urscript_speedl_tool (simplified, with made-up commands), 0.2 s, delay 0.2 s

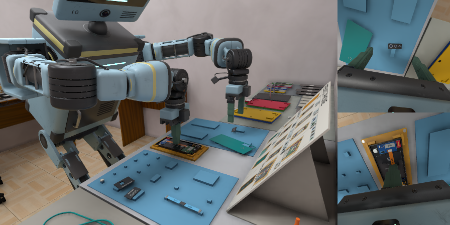R 10 320 683, 0 100 0, 57 0 82, 0. L 244 276 792, 0 100 0, 58 0 82, 100. Base. Camera 1098, -2 31 95, 100 5 0

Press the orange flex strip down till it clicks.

right: speedl(in_tool([0.000, -0.002, 0.024, -0.02, 0.00, 0.00]), a=5)
right: rq_move(255)
left: speedl(in_tool([0.000, 0.000, 0.000, 0.00, 0.00, 0.00]), a=5)
left: rq_move(24)
set_base([0.000, 0.000, 0.00])
